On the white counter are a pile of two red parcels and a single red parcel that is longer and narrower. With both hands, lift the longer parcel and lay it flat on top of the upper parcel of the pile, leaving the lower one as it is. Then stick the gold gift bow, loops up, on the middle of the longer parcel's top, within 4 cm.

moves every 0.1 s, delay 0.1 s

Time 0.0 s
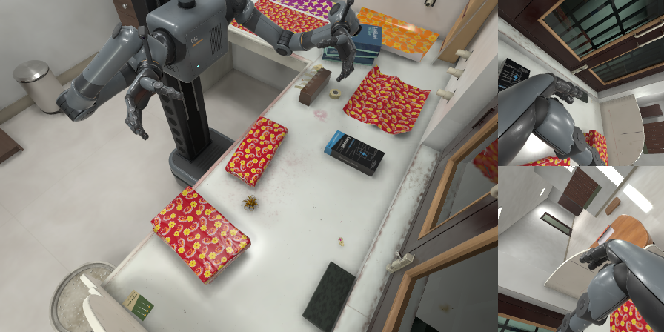C557 R443620366568501427428520433096t517487622i529606624m506607625r482607621e356664418 L563641444431500427433460563096t517513622i529394624m506393625r482393621e539692546

hold
Rt507504501i500503499m500501500
Rt537526501i501512494m500509498r500504499
Rt558556488i503527483m500525493r499513495
Rt551582468i504532476m500533487r497528485
Rt512589454i503524481m500530484r497530480
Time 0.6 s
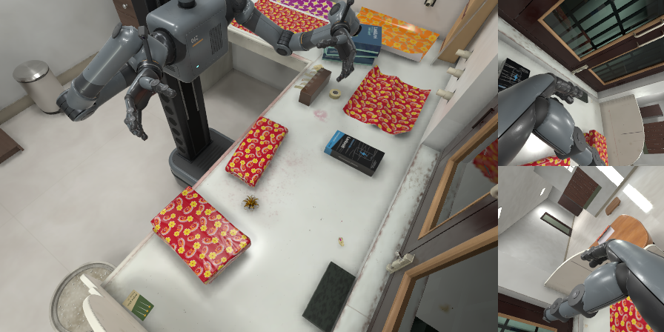C557 R443620366568501427428520433091t553510623i530616619m506618623r482612620e356664418 L563641444431500427433461563096t517513622i529394624m506393625r482393621e539692546

Rt484566462m500521484
Rt481532482i501505494m500509492
Rt489509496i500501498r500502498
Ri498484508m500489508r500496504
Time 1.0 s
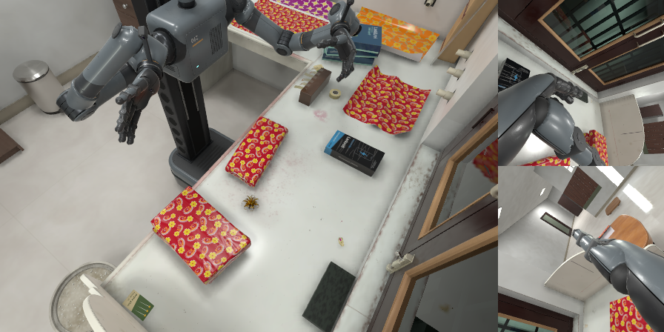C557 R442620366568501427428520433028t566599576i533638603m506650605r479641600e356664418 L563641444431500427433461563096t517513622i529394624m506393625r482393621e539692546

Rt502498502i496461509m500465515r502477513
Rt503496503i495450501m500447509r504454512
Ri497462493m500453500r505450503
Rt502497502m500470492r503464494
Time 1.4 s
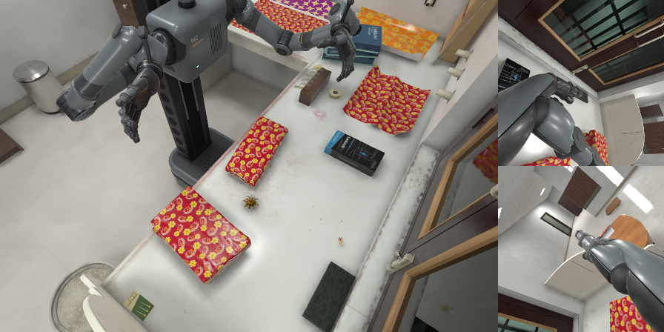C557 R442620366568501427428520433000t564598578i529600612m506615619r481617613e356664418 L563641444431500427433461563096t517513622i529394624m506393625r482393621e539692546

Ri500494497m500487494
Rr501493496
Ri500499499
Lt507496501i500497499m500499500
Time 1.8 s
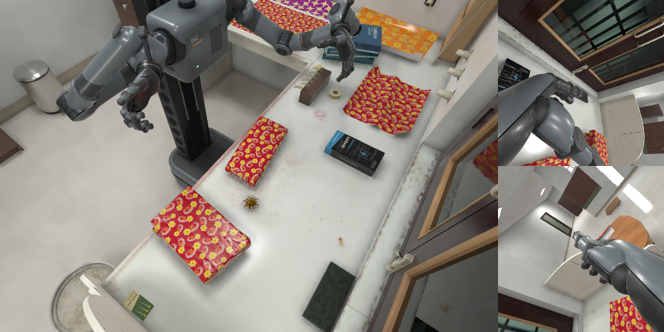C557 R443620366568501427428520433000t566595580i527581605m506585611r484581607e356664418 L563641444431500427433461563096t517513622i529394624m506393625r482393621e539692546

Rr500499499 Lt537474501i501488494m500491498r500496499
Lt558444488i503473483m500475493r499487495
Lt551418468i504468476m500467487r497473485
Lt512411454i503476481m500470484r497470480
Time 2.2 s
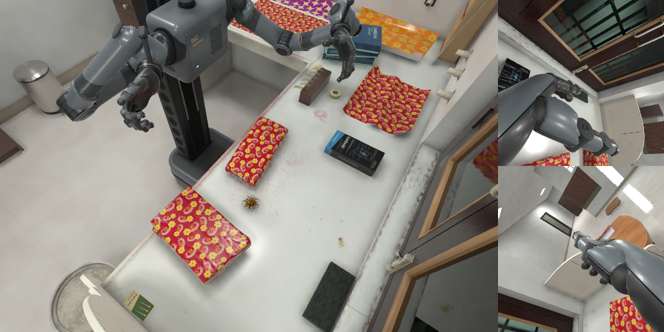C557 R442620366568501427428520433000t566595580i527581605m506585611r484579605e356664418 L563641444431500427433461563090t553490623i530384619m506383623r482388620e539692546

Lt484434462m500479484
Li501495494m500488489
Lt485488494i501495494r499495495
Lt493496499
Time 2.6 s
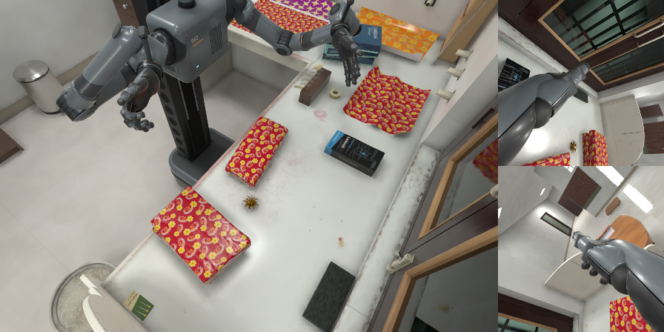C557 R443620366568501427428520433000t566595580i527581605m506585611r484579605e356664418 L563641444431500427433460563028t565401575i533362603m506350604r478359600e539692546

Lm500499499
R502502500501500500500 Lt499499500
R504504499502499500500 Lt501500500
R506507498503498500500e504504497
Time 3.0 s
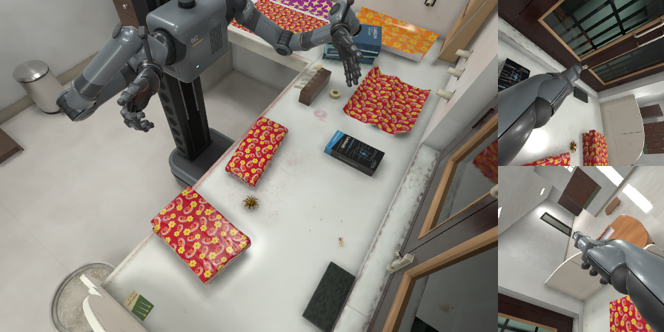C557 R443620366568502427428520433000t566595580i527581605m506585611r484579605e357664418 L563641444431500427433461563027t559397574i533360601m506347602r478356597e539692546

R509510498504497501500e507506495
R512513497505497501500e508505493
R515515497506496501500e509505492 Lt498499500
R518517498506495502500e512507491
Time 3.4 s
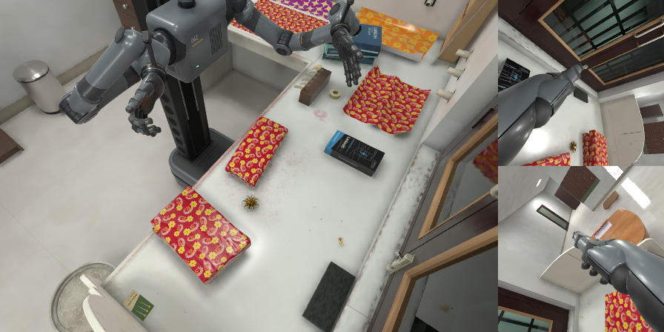C557 R447624366571506430431523432000t566595580i527581605m506585611r484579605e359665416 L563641444431500427433461563027t560397574i533360600m506347601r478356597e539692546

R521520499507495503500e512505490
R524522500508494503500e514505489 Lt501500500
R527524502509493504500e515505488
R530525504509492504500e518506487
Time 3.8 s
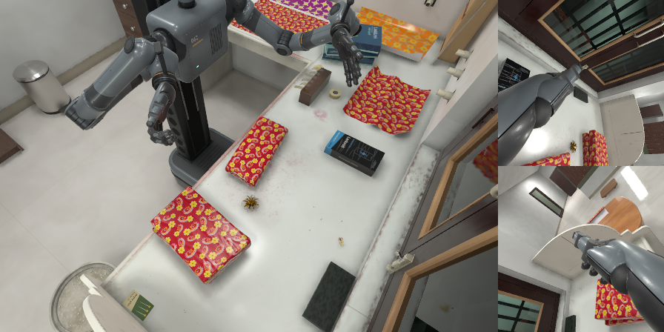C557 R456633365576516437435528429000t566595580i527581605m506585611r484579605e364668412 L563641444431500427433461563027t559397574i533360600m506347601r478356597e539692546

R532527506509491505500e521505487
R534528508510491506500e522504486 Lt498499500
R535528511509491507500e523502486 Lt498499500
R536528515509490509500e524501485
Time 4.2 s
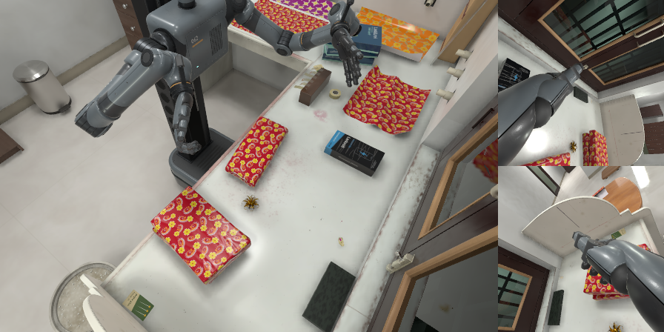C557 R470646368581530450442534426000t566595580i527581605m506585611r484579605e373669406 L563641444431500427433461563027t560398574i533360600m506347601r478356597e539692546

R535529517508489510500e525500487 Lt500500499
R535529519508489510500e525498487 Lt501500500
R534529521507489511500e526496487 Lt499500500
R532529522506489512500e526494488
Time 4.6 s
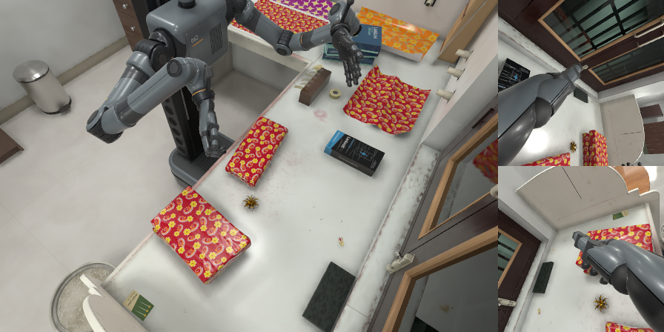C557 R486659376582547468449536422000t566595580i527581605m506585611r484579605e384669399 L563641444431500427433461563027t559397574i533360600m506347601r478356597e539692546

R529529522505489513500e527491490
R525528522504490514500e526489490 Li500497496
R521528522503491515500e527488491
R518527520502491515500e524487492
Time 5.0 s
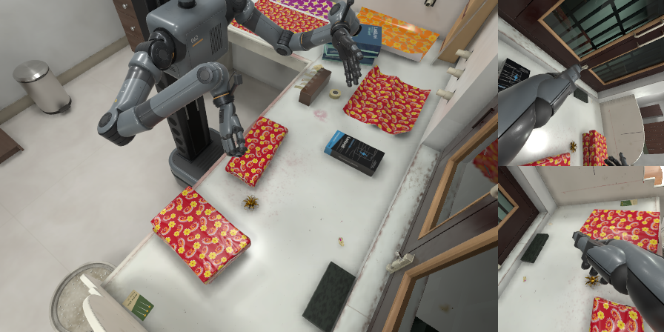C557 R499672386575564484454532417000t566595580i527581605m506585611r484579605e396665394 L563641444431500427433461563027t558397574i533360600m506347601r478356597e539692546

R514526517501492515500e524484494
R510525514500493516500e522482494
R506523511499494516500e520480495
R502521508498495515500e518481497
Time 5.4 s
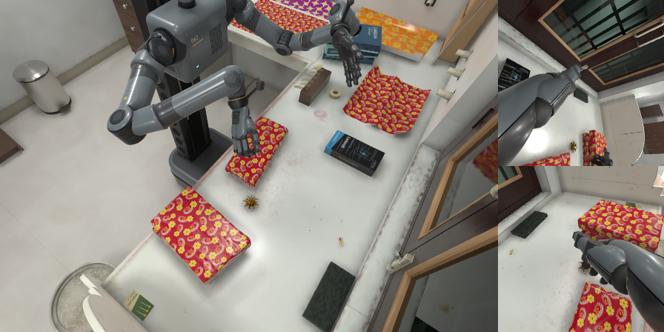C557 R505684395559581493458523412000t566595580i527581605m506585611r484579605e406659391 L563641444431500427433461563027t558397574i533360600m506347601r478356597e539692546

R499519505497497515500e517480497
R496517501496498515500e517480498
R494515498496498515500e514481500 Le500501500
R492513495496499514500e513482500
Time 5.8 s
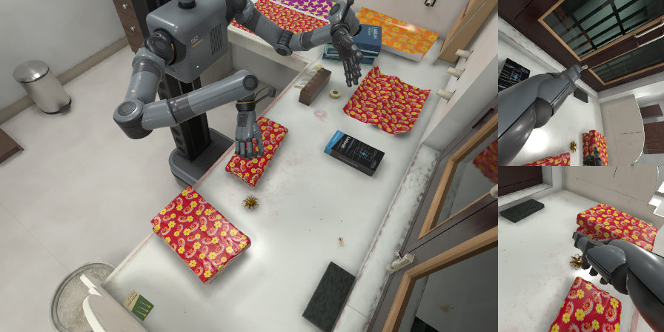C557 R504693397539592491459509409000t566595580i527581605m506585611r484579605e414650390 L563641444431500427433461563027t558397574i533360600m506347601r478356597e539693546

R490511493496500513500e510481501 Le499499501
R489509491496501512500e510480502
R489506490496501511500e507484502
R490502489496502510500e507485502
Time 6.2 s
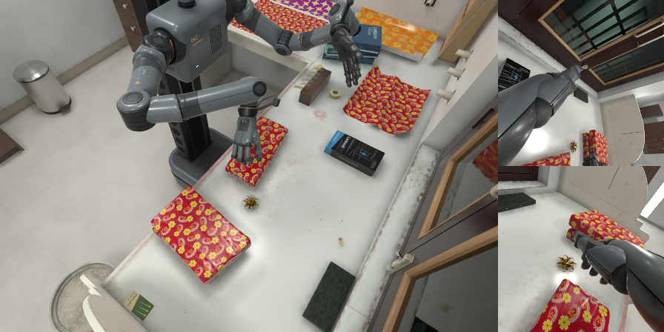C557 R499699394520597485459495409000t566595580i527581605m506585611r484579605e419642390 L562641444431500427433460563027t558397574i533360600m506347601r478356597e539693546

R489502489496502509500e505485502
R489502490496502508500e504487502
R490500490496502507500e503489502
R491500492497502506500e503490502
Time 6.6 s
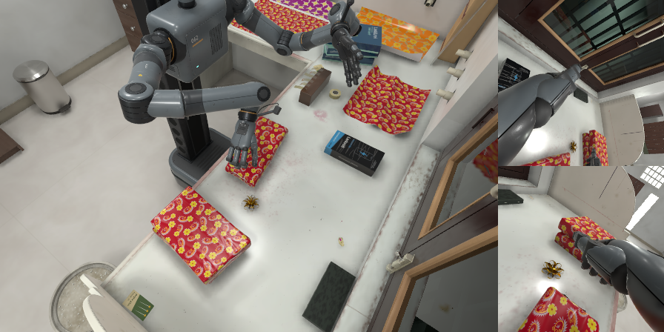C557 R494700388506598479458484411000t566595580i527581605m506585611r484579605e421636391 L563641444431500427433461563027t558397574i533360600m506347601r478356597e539692546

R492499493498502505500e503492502
R494499494498501503500e500494501
R496500496499501502500e501496501
R497500498
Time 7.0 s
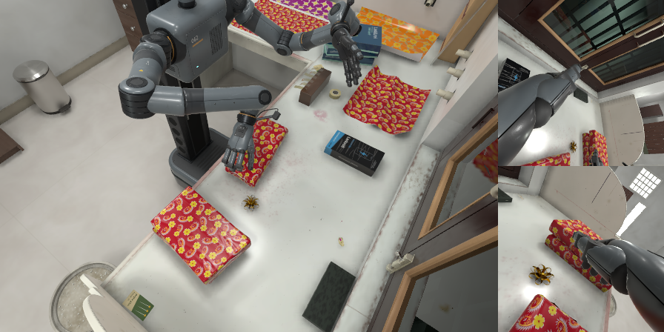C557 R491700385499597475457477413000t566595580i527581605m506585611r484579605e422632392 L563641444431500427433460563027t558397574i533360600m506347601r478356597e539692546

R499499499
hold
hold
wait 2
R500500500499500501500 L498500501500501501500
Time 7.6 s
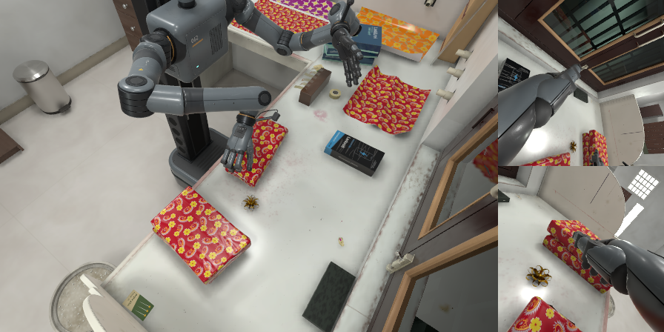C557 R490700384498597475457477413000t566595580i527581605m506585611r484579605e422632392 L563641444431500427433461563027t558397574i533360600m506347601r478356597e539692546

L495502502499502503500
R500500500500500500500 L491503503498504505500
L487503505497506507500e495508504
L484504507497507509500i500500499e494509507
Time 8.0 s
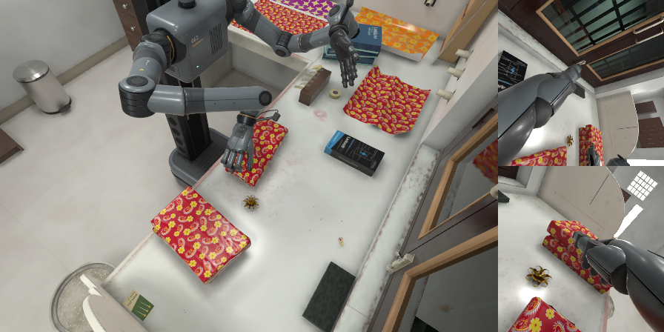C557 R490700384497597474457476413000t566595580i527581605m506585611r484579605e422632392 L560641445428495430438458567027t558397574i533360600m506347601r478356597e537694546

L482503509496508511500e492511507
L481499511494510514500i500500499e490512507
L481494513492510515500i501496495e490511507
L482487514490510516500e491510507
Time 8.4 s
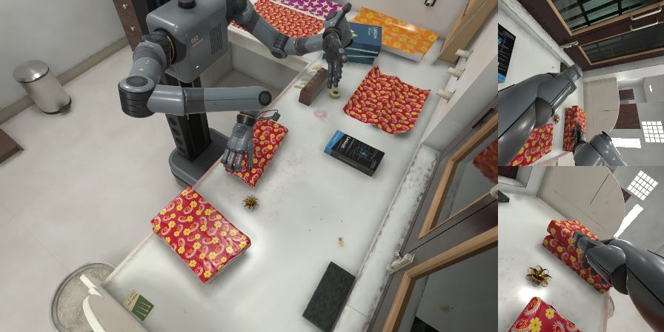C557 R490700384497597475457476413000t566595580i527581605m506585611r484579605e422632392 L552641450423476441456454577025t558397574i533362603m506347601r478356597e534698549

L485478514489509518500e493508506
L489467515487509520500e496504505
L494458514486507521500e500500504
L500451513485506524500e504496503
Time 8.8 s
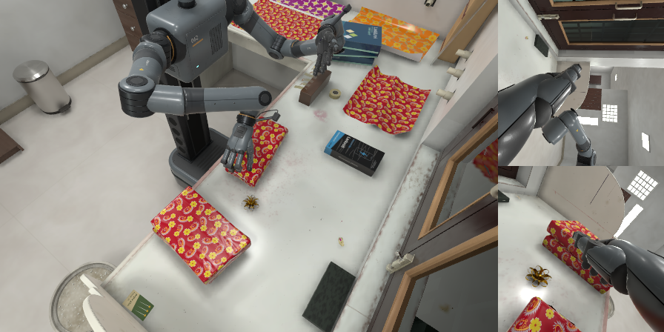C557 R490700384497597475457476413000t566595580i527581605m506585611r484579605e422632392 L546628457427446458479460589026t558397574i533360601m506347601r478356597e531701552

L506447512486506527500e507493503
L512448510488506530500e509490502
L518453507491507533500e509490502
L523463502495508535500e509489502
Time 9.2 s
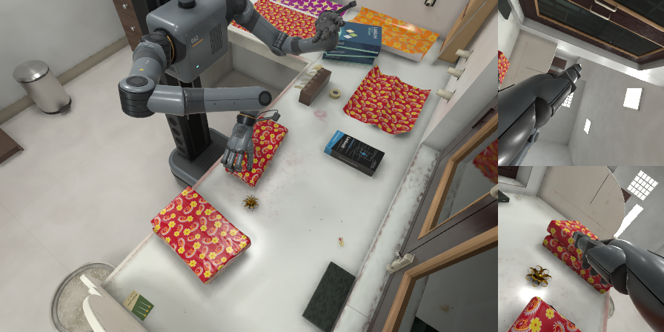C557 R490700384497597475457476413000t566595580i527581605m506585611r484579605e422632392 L551605462453415477501473596026t558397574i533360601m506347601r478356597e534698553

L527472495498509537500e509488502
L529484487503510539500e509488502
L528496479507511540500e509488503
L526506472511513541500e509486503
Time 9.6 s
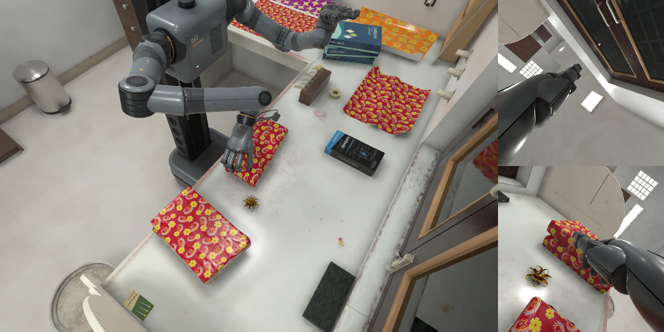C557 R490700384497597475457476413000t566595580i527581605m506585611r484579605e422632392 L564595459503402479527481594027t558397574i533360601m506347601r478356597e538693554

L521513467514515541500e511482502
L517515467516516541500
L512513469516518542500
L508508474515519543500e516468501
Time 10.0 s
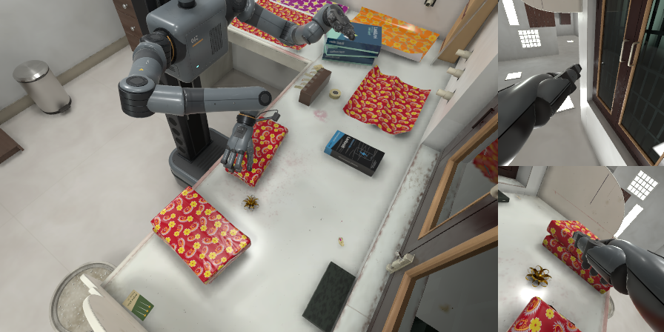C557 R490700384497597475457476413000t566595580i527581605m506585611r484579605e422632392 L575601444550426455557489581027t558397574i533360600m506347601r478356597e543686555

L503508479515518543500e515466503
L499517484518516543500e512468506
L498537489522512543500e508474509
L495564495527508541500e503486514
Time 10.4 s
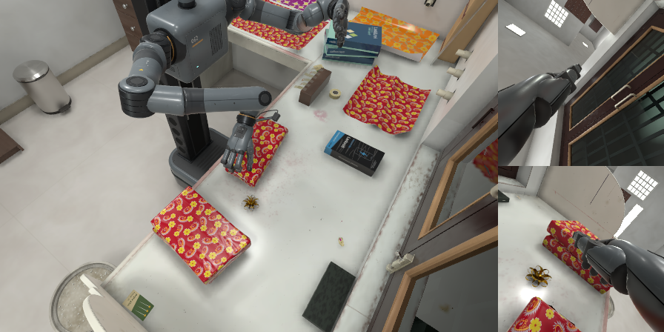C557 R490700384497597475457476413000t566595580i527581605m506585611r484579605e422632392 L576610435567480428575516565027t558397574i533360600m506347601r478356597e548674555

L492587504532506539500e499496519
L487598515535505535500e497502520
L479596525535505530500e495506520
L473588532533506527500e494507519
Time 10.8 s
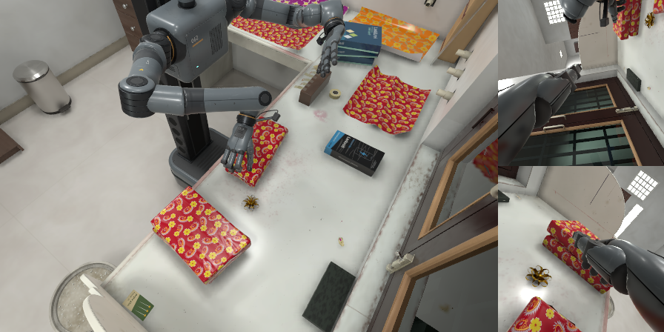C557 R490700384497597475457476413000t566595580i527581605m506585611r484579605e422632392 L571651438553550431568524569027t558397574i533360600m506347601r478356597e548671563

L468577537531506524500e494506517
L467565539529506522500e495504514
L467554539527506519500e496502512
L469543538524507517500e496503510
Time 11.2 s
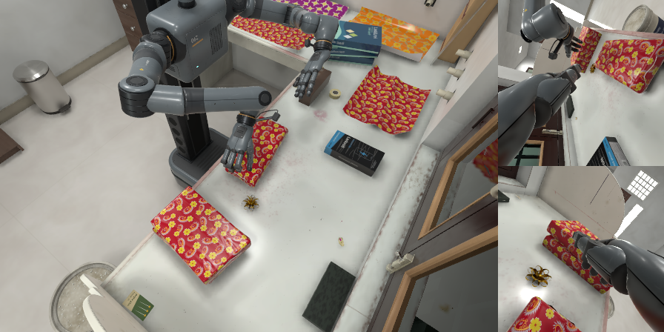C557 R490700384497597475457476413000t566595580i527581605m506585611r484579605e422632392 L556684456523588459568515572027t558397574i533360600m506347601r478356597e546674571

L471534536521506515500e496504509
L476525532517505512500e496503508
L481518526514505509500
L485512520511504507500
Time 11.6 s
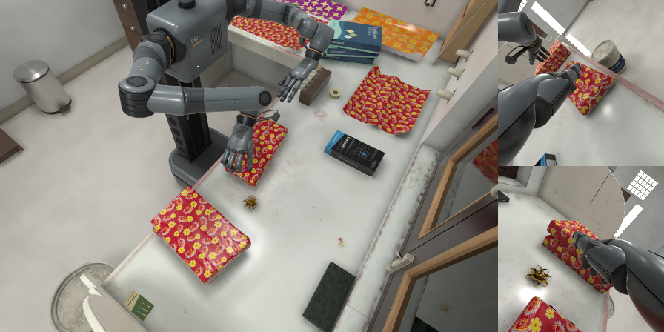C557 R490700384497597475457476413000t566595580i527581605m506585611r484579605e422632392 L544698472502599486571509569027t558397574i533360600m506347601r478356597e544676576

L489508514507503506500
L494505508504502504500
hold
L500500501
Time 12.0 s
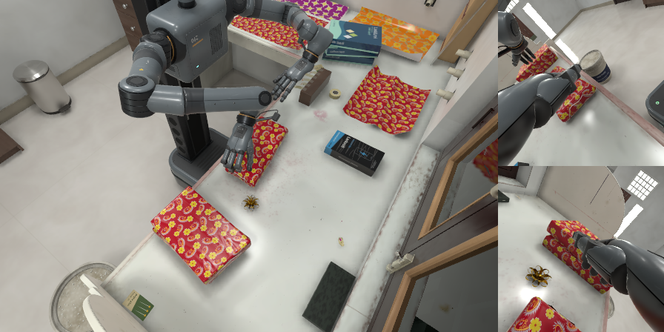C557 R490700384497597475457476413000t566595580i527581605m506585611r484579605e422632392 L539701478495600495574507567027t558397574i533360600m506347601r478356597e543676577

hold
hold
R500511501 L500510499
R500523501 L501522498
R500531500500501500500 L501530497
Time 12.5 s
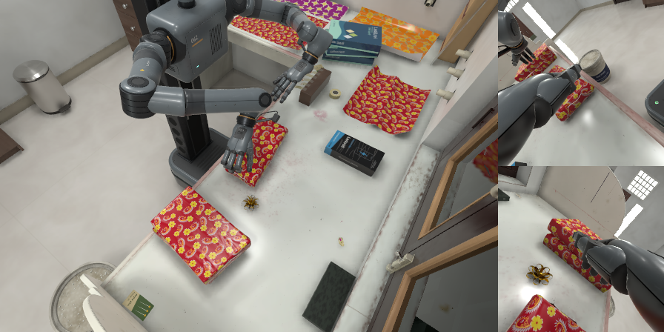C557 R490703385497597475457476413000t566595580i527581605m506585611r484579605e423632392 L539704478494600495574507567027t558397574i533360600m506347601r478356597e543676578

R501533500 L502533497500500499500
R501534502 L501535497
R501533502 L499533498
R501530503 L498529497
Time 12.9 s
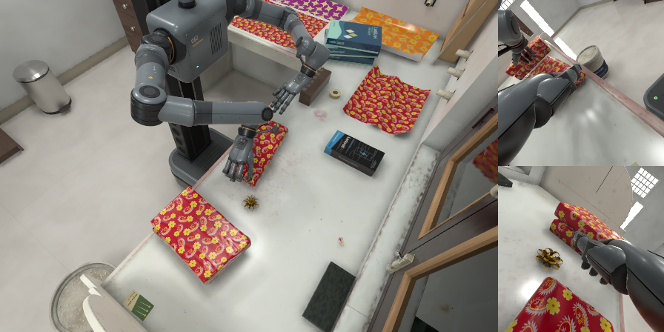C557 R490717385497597475456476413000t566595580i527581605m506585611r484579605e427639391 L540719476495600496574507567027t558397574i533360600m506347601r478356597e541681577

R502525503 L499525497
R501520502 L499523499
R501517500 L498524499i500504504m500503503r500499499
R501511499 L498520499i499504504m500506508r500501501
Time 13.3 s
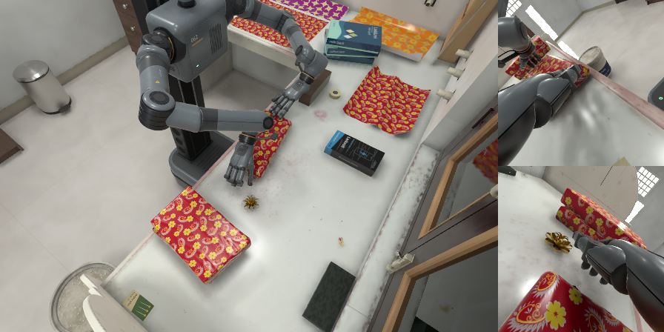C557 R491727386497597474456476413000t566595580i527581605m506585611r484579605e431645392 L540726475492599490573512567032t558397574i534354593m506342594r478353594e538685577

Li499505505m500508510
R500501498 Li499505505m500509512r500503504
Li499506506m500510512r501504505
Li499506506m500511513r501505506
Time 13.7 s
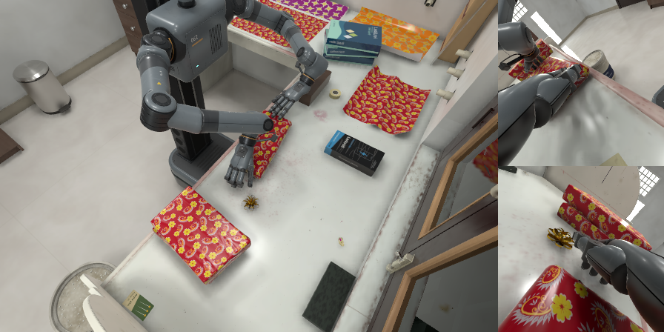C557 R491729387497597474456476413000t566595580i527581605m506585611r484579605e432646392 L539727475490599488573516566033t558397574i534353591m506341594r478352592e537687577

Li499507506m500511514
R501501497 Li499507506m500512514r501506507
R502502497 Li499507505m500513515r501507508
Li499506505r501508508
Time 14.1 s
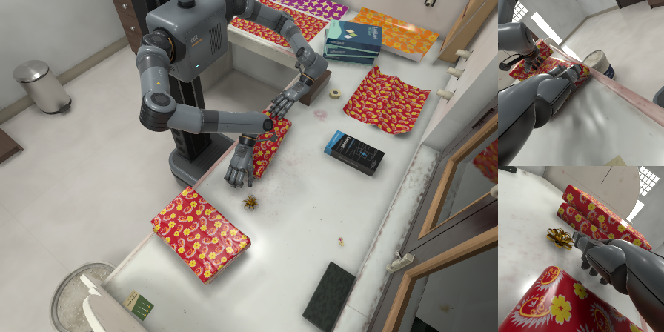C557 R490729386497597475456476413000t566595580i527581605m506585611r484579605e432646392 L539727474490599487573516566032t558397574i534354591m506342594r478353593e537687577

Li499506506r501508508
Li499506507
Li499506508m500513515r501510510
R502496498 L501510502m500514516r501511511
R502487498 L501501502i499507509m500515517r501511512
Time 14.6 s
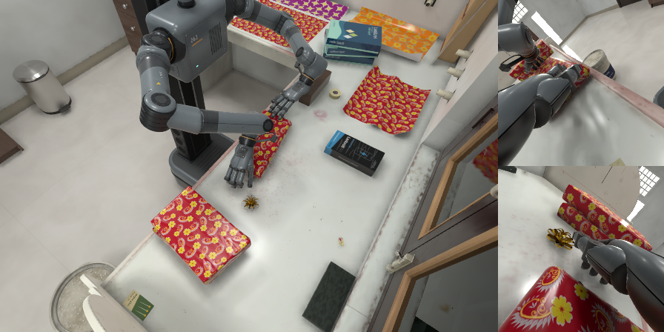C557 R491729386497597475456476413000t566595580i527581605m506585611r484579605e432646392 L539727474490599487573516566032t558397574i534355591m506342595r478354594e537687578

R501480499500501500500 L501492502m500516517
R501477500 L501486502i499506507m500515516r501508508
R501477501 L502483503i499504505m500513513r501506506
R501480501 L501482503i500499500m500510509r500499500
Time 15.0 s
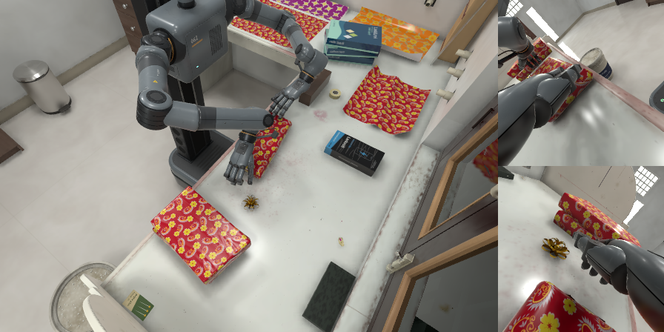C557 R491722386497597475455476414000t566595580i527581605m506585611r484579605e430642392 L539723474493599492574511567024t558397574i533362600m506351606r479363604e539685577

R501487500 L500486501i500497497m500505503r499493494
R500494499 L500493500i501495495m500493493r499492492
R499499499 L500498499m500488488
Lm500490491
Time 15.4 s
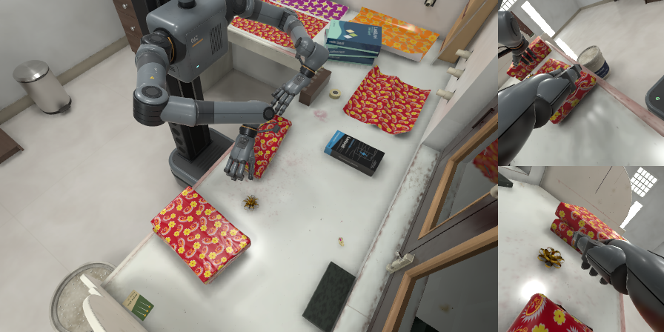C557 R491715386497597474455476414000t566595580i527581605m506585611r484579605e428639392 L539717475495600495574507567021t558397574i533360599m506359612r478359600e540682576

Li500499499m500494494
hold
hold
R499500501
R498500502 L500500500
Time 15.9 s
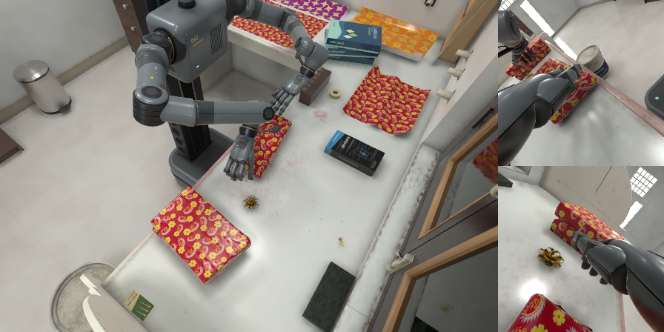C557 R491716386497597474455476414000t566595580i527581605m506585611r484579605e428639392 L539717475495600495574507567028t558397574i533358596m506347602r478356597e541682576

hold
hold
hold
R507501508500499500500 L504500511
R513504515e519498504 L508502521
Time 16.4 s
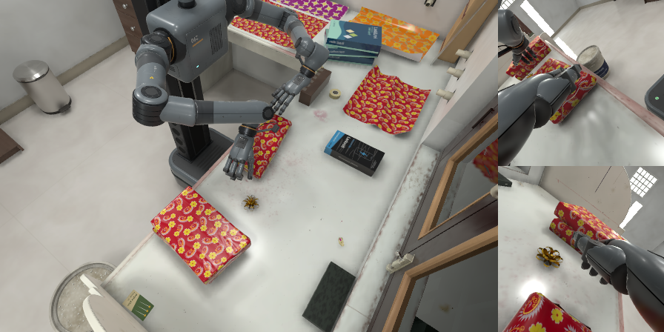C557 R491715386497597474455476414000t566595580i527581605m506585611r484579605e428639392 L539717475495600495574507567028t558397574i533358596m506347602r478356597e541682576

R514511517500498500500e524497506 L510509525500499501500
R511519515 L509518523
R506523510500499501500 L505523512500499500500
R502523504 L500525501
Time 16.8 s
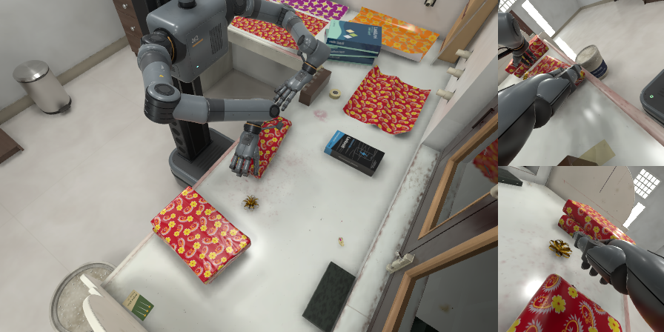C557 R496720393498597474458476413000t566595580i527581605m506585611r484579605e437640393 L543721485494600495573507568028t558397574i533358596m506347602r478356597e538681584

R501520501 L498522497
R501515501 L499517497
R500508502 L500509499
R500502501
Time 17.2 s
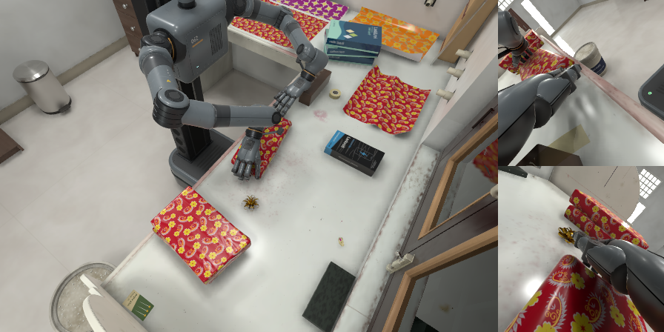C557 R497729394497597474458476413000t566595580i527581605m506585611r484579605e441645394 L543730485495600495573507568028t558397574i533358596m506347602r478356597e536684584

hold
L499500500
hold
hold
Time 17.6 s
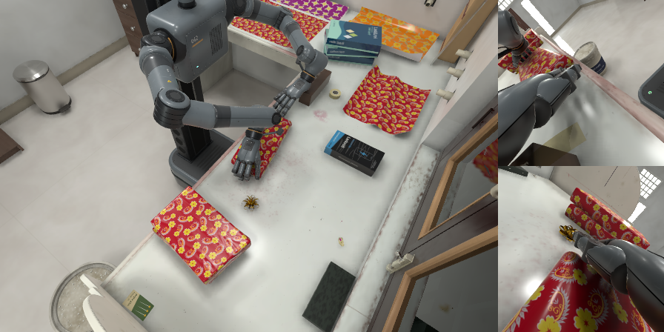C557 R497729394497597474458476413000t566595580i527581605m506585611r484579605e441645394 L543731485495600495573507568028t558397574i533358596m506347602r478356597e536685584

hold
R500499500
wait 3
R502500503 L498500497
R504500507 L497500494
R504500508 L496500492
